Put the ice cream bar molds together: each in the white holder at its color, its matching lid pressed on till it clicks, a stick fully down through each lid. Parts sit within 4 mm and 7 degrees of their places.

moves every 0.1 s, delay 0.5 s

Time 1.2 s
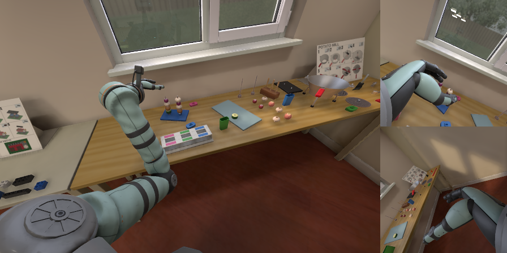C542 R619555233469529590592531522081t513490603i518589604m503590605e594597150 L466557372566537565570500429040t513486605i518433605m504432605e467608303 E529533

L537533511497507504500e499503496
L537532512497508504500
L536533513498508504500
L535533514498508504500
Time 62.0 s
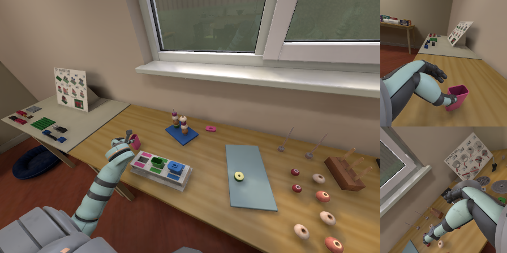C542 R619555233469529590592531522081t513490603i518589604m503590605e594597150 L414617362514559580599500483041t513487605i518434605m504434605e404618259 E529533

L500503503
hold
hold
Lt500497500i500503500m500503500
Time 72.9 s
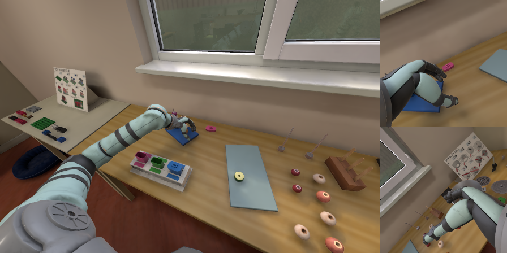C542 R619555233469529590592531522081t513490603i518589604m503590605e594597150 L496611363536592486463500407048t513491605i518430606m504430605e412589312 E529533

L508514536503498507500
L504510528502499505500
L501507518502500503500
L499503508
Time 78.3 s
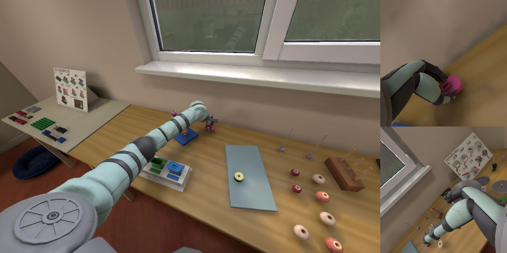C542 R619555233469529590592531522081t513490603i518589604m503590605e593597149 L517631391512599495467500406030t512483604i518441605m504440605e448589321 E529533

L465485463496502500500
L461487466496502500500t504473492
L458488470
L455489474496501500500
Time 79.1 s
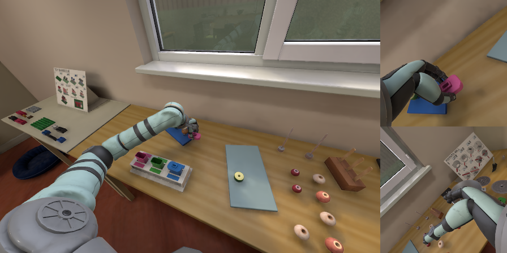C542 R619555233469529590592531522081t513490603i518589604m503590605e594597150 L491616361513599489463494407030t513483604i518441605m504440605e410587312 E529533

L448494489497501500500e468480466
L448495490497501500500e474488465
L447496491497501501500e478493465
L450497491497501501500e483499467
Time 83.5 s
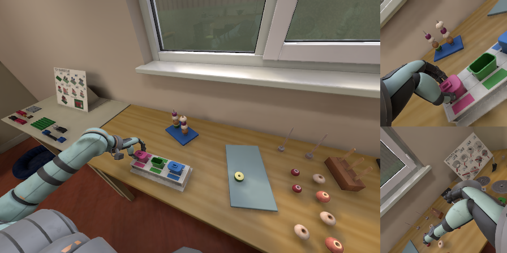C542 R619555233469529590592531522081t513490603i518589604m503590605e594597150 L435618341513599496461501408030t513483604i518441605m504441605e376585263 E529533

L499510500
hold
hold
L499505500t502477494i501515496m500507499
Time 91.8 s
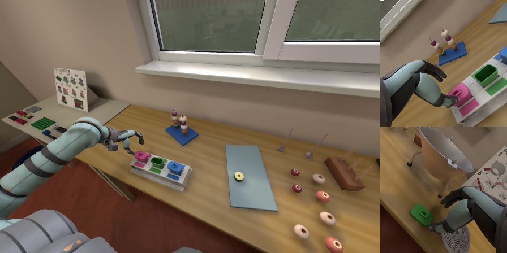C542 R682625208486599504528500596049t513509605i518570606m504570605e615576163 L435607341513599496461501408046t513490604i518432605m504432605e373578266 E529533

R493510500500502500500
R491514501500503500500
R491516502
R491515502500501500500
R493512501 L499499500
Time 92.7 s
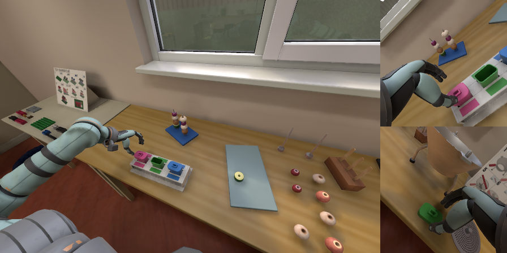C542 R678632209486599505532500595049t513509605i518570606m504570605e612580160 L435607341513599496461501408046t513490604i518432605m504432605e373578266 E529533

hold
hold
Rt500502500i500498500m500497500
Rt500505500i500496500m500495500
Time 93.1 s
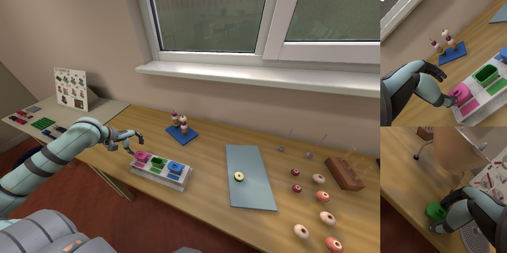C542 R676636209486599504532500595049t513509605i518570606m504570605e610583159 L435607341513599496461501408046t513490604i518432605m504432605e373578266 E529533

Ri500496500m500495500
Rt500504500i500495500m500495500
Rt500504500i500495500m500495500
Rt500504500i500494500m500495500
Rt500504500i500494500m500495500
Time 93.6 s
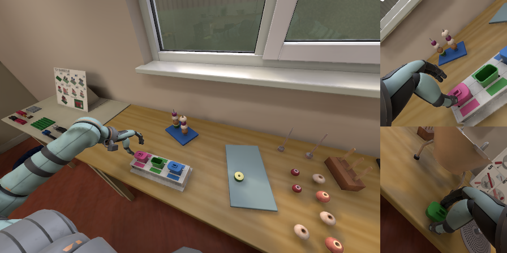C542 R676637210486599505532500595047t513509605i518569606m504569605e610583159 L435607341513599496461501408046t513490604i518432605m504432605e373578266 E529533

Rt500500499i500494500m500497500
Rt500506499i500496499m500498499
Rt501517496i500491497m500496498
Rt502527492i499486495m500493497
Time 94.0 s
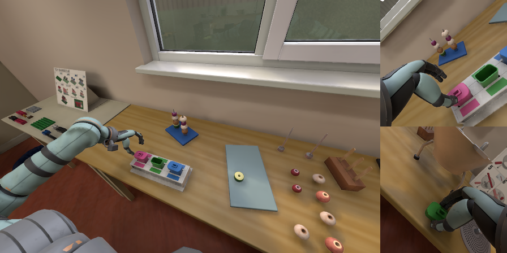C542 R676637210486599505532500595036t513515605i518563606m504562605e610583159 L435607341513599496461501408046t513490604i518432605m504432605e373578266 E529533

Rt503528491i499484495m500492497
Ri499483495m500491497
Rt502526492
Ri500482495
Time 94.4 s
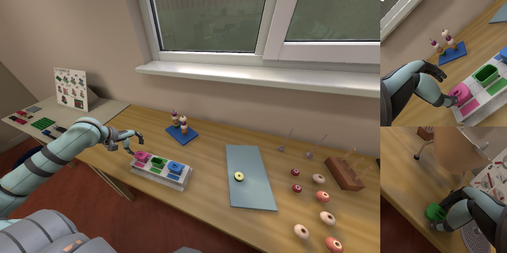C542 R676637210486599505532500595032t513515604i518559605m504560605e610583159 L435607341513599496461501408046t513490604i518432605m504432605e373578266 E529533

hold
hold
hold
hold
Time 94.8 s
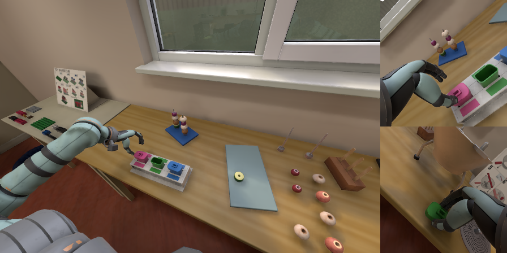C542 R676637210486599505532500595030t513517604i517560605m503560605e610583159 L435607341513599496461501408046t513490604i518432605m504432605e373578266 E529533

hold
R499497499
R497492499
R493485498501499500500
R485479495501498501500
R476476494502498502500
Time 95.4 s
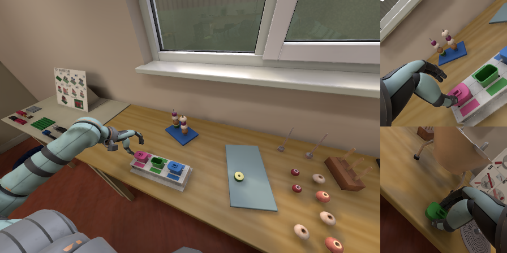C542 R676637210486599505532500595030t513517604i518560605m503560605e610583159 L435607341513599496461501408046t513490604i518432605m504432605e373578266 E529533

R465475494503497503500
R457475494504495503500
R453477497504494504500
R451478502504495505500
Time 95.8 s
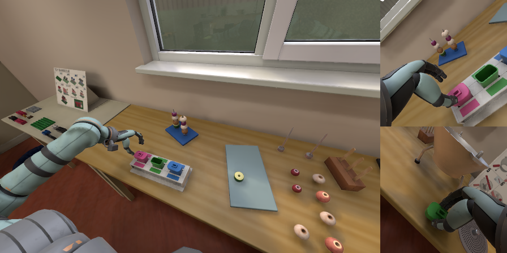C542 R674633209486599505531500595030t513517604i518560605m503560605e609582157 L435607341513599496461501408046t513490604i518432605m504432605e373578266 E529533

R450480508505495505500
R451481514505495505500
R452483519504495505500
R454485524504496504500
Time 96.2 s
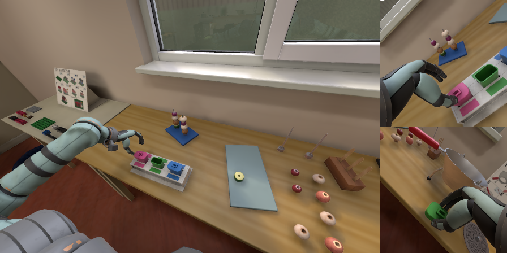C542 R658622207483598508526496596030t513517604i518559605m503560605e602576144 L435607341513599496461501408046t513490604i518432605m504432605e373578266 E529533

R455488529504497504500
R457491532504497504500
R460493535504498504500
R462494538503499504500
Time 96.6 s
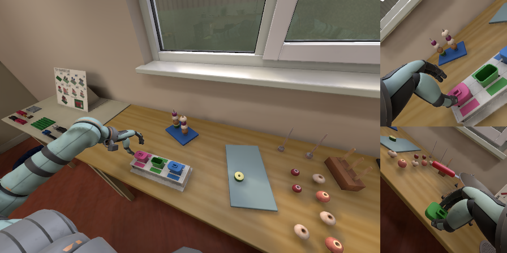C542 R637614212476596513520492598030t513517604i518559605m503560605e593574134 L435607341513599496461501408046t513490604i518432605m504432605e374578266 E529533

R463496540502499503500
R464498542502500502500
R466499543502501502500
R467500544502501502500
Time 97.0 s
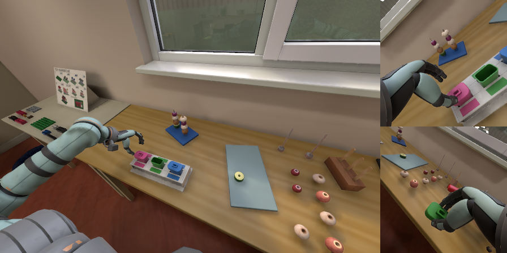C542 R618610225471594516516488598030t513517604i518559605m503560605e592573133 L435607341513599496461501408046t513490604i518432605m504432605e374578266 E529533

R467502544502502502500e529503540
R468503544501502501500e525516546
R469504544500503501500e518532551
R469504545499504501500e511541556
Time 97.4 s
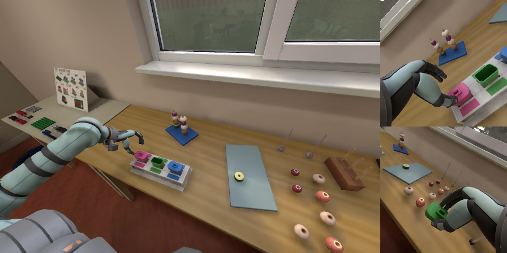C542 R601609246467593518516486598030t513517604i518559605m503560605e603570143 L435607341513599496461501408046t513490604i518432605m504432605e374578266 E529533

R469504545499505501500e503544561
R469504545498505501500e497541564
R468504545497506500500
R466503545497506500500
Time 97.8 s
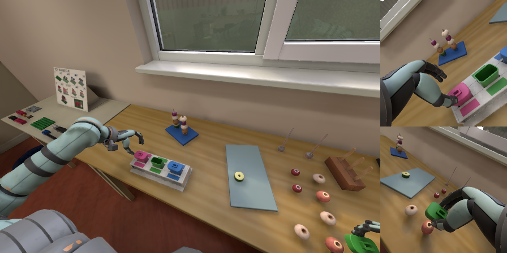C542 R588611263466592519518486597030t513517604i518559605m503560605e612573156 L435607341513599496461501408046t513490604i518432605m504432605e374578266 E529533

R466501545496507500500
R466500544494509499500
R466497544493510499500
R465494543493510499500
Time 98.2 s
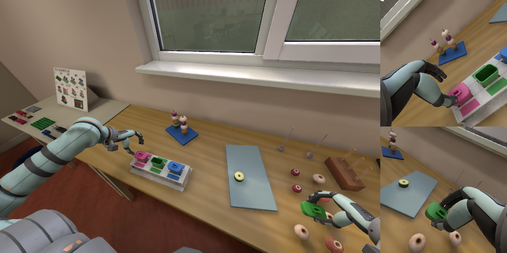C542 R573614285466592518527491596030t513517604i518559605m503560605e614594189 L435607341513599496461501408046t513490604i518432605m504432605e373578266 E529533

R465490541492511499500
R466485540491512499500
R468482536490512499500
R472482530491511498500
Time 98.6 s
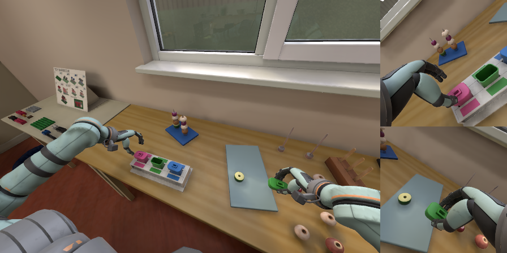C542 R561615302468594515537498593030t513517604i518559605m503560605e608600211 L435607341513599496461501408046t513490604i518432605m504432605e374578265 E529533

R478484522493509498500
R485486515496506499500
R493491507498503500500
hold
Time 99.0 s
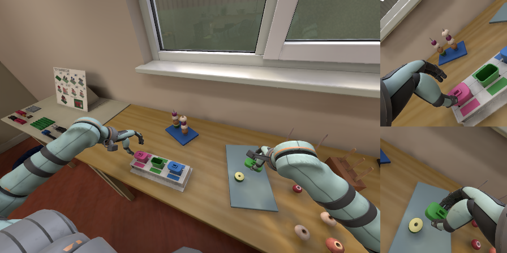C542 R545610321471595505554512583030t513517604i518559605m503560605e590594246 L435607341513599496461501408046t513490604i518432605m504432605e374578265 E529533

hold
hold
hold
hold
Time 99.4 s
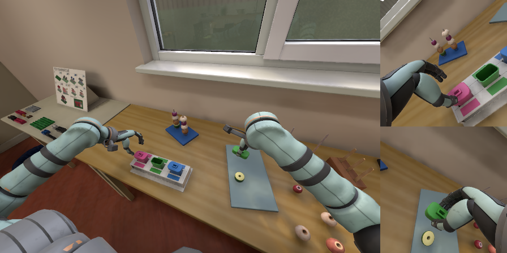C542 R538606329473596501562517577030t513517604i518559605m503560605e582587256 L435607341513599496461501408046t513490604i518432605m504432605e374578265 E529533

hold
R501499498
hold
hold
hold
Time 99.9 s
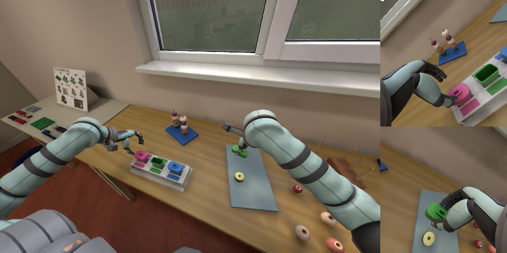C542 R538605329473596500562517577030t513517604i518559605m503560605e581586257 L435607341513599496461501408046t513490604i518432605m504432605e374578265 E529533

B498503504
B492513515
B484525530
B476536543
B470543553
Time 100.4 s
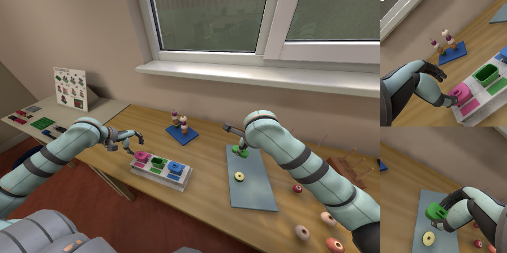C542 R538606329473596500562517577030t513517604i518559605m503560605e581586257 L435607341513599496461501408046t513490604i518432605m504432605e374578265 E529533

B468546557
B469545556
B473540549
R506499498 B479531538
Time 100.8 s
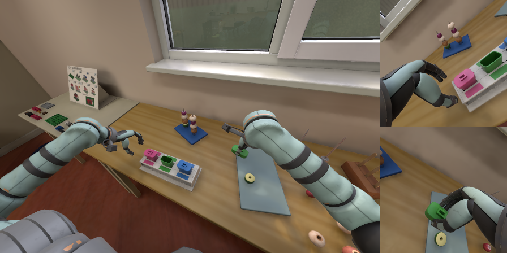C542 R537606328472596500562518577030t513517604i518559605m503560605e581586255 L433607340512599496461501408046t513490604i518432605m504432605e374578266 E529533

B487519524
hold
hold
hold
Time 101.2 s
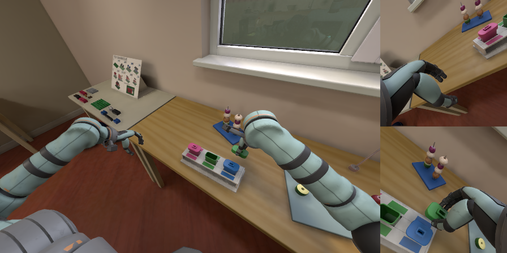C542 R539605328473596500562517577030t513517604i518559605m503560605e583587257 L436608340514599496461501408046t513490604i518432605m504432605e376578265 E529533

hold
hold
hold
hold
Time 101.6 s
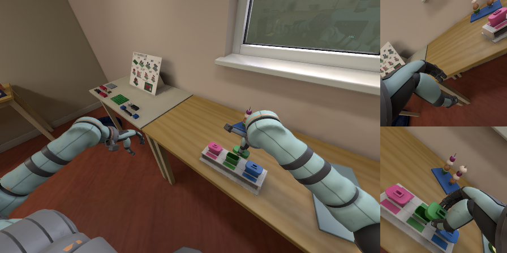C542 R540605329473596501562517577030t513517604i518559605m503560605e584587257 L436607341513599496461501408046t513490604i518432605m504432605e376578266 E529533

hold
hold
hold
E496501
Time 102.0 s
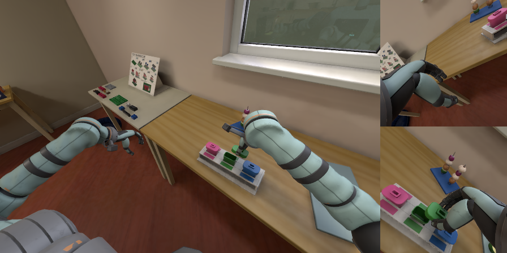C542 R538605329473596500562517577030t513517604i518559605m503560605e582586257 L435607341513599496461501408046t513490604i518432605m504432605e374578265 E529533

E477504
E446509
E412514
E389517
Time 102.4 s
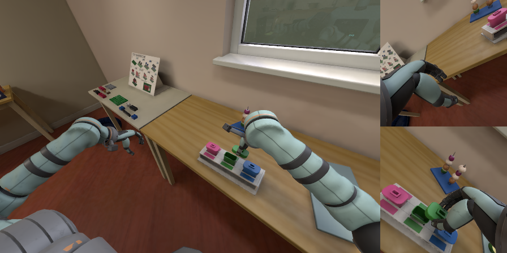C542 R538606329472596500562517577030t513517604i518559605m503560605e581586257 L435607341513599496461501408046t513490604i518432605m504432605e373578265 E529533

E382519
E394517
E422513
hold
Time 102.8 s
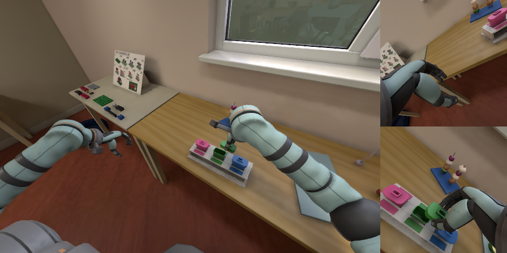C544 R525605333473596497551517584030t513517604i518559605m503560605e577586268 L420607332513599497473501404046t513490604i518432605m504432605e370578249 E522535

hold
hold
hold
hold
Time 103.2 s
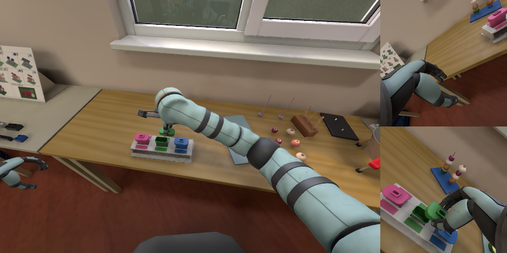C549 R469603333478596484504517598030t513517604i518559605m503560605e547584302 L379605281513599504524501403046t513490604i518432605m504432605e376576184 E492539

hold
hold
R498503499
R494509499500499501500
R490513499501499501500
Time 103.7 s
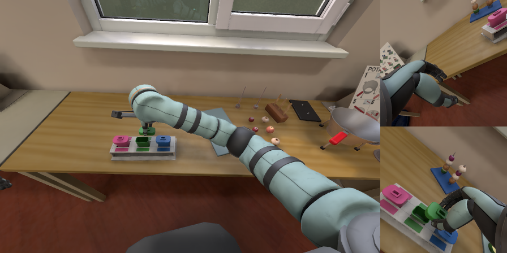C550 R462603331479596482497517598030t513517604i518559605m503560605e542584305 L376605273513599505530501405046t513490604i518432605m504432605e379576176 E488540

R489514499501499501500e495499499
R490513499e498494503
R493511499500499501500e498496501
R497508499500499501500
R500505499
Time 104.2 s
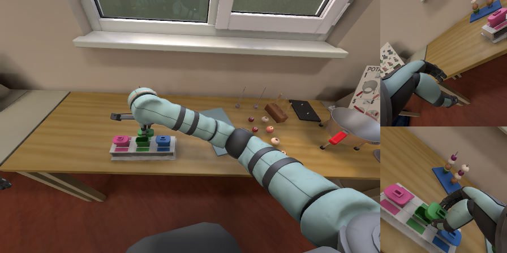C550 R459607331479596483496517598030t513517604i518559605m503560605e540585304 L376605273513599505530501405046t513490604i518432605m504432605e379576176 E488540

R501503499
R501501499
R499500496
R497499494501500500500
